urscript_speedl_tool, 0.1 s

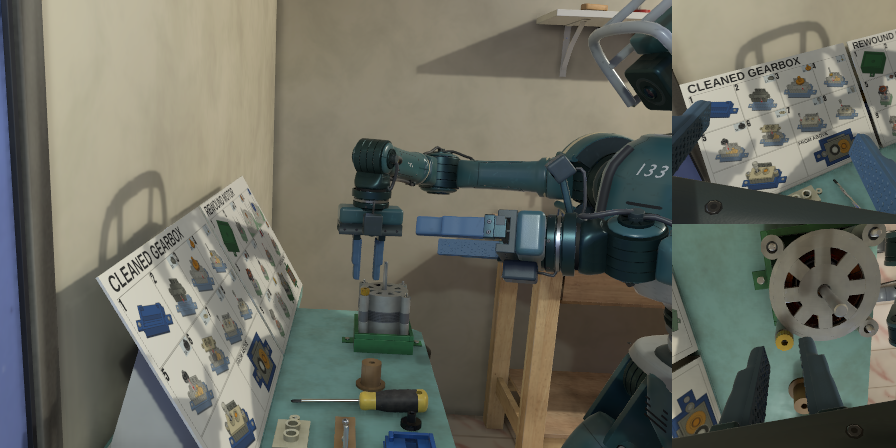R 67 305 1085, -1 100 0, 100 1 8, 25. L 127 155 716, -93 7 37, 37 38 85, 110. Base. Camera 453, 1 20 98, 100 -4 0

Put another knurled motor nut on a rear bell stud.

speedl(in_tool([0.053, 0.034, -0.125, 0.26, 0.06, -1.51]), a=5) # right
rq_move(191) # right
speedl(in_tool([0.000, 0.000, 0.000, 0.00, 0.00, 0.00]), a=5) # left
rq_move(0) # left
set_base([0.000, 0.000, 0.00])
